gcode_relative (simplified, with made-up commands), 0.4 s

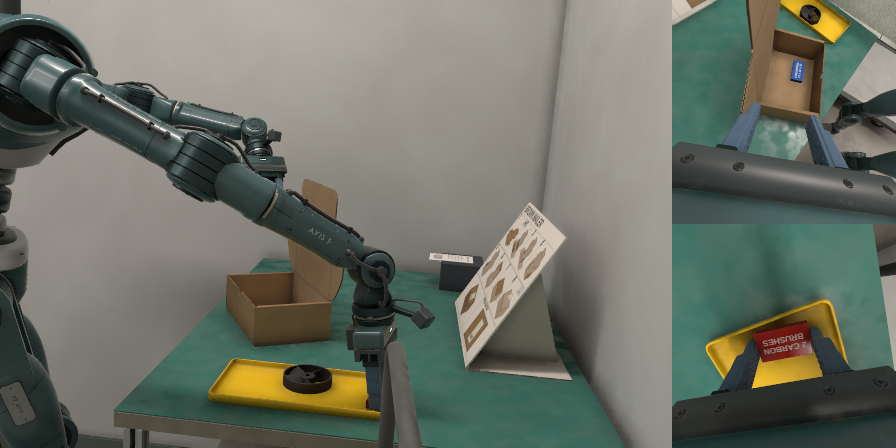R 529 -518 780, 11 -9 -99, -68 -73 -1, 59. L 566 76 991, -9 -70 -71, -99 11 1, 55. Base. Camera -43 -1393 1251, 47 86 -19, 88 -46 6

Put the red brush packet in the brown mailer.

T1 G91 G1 X-0.5 Y1.0 Z23.7 A0.0 B0.0 C0.0 S53.4
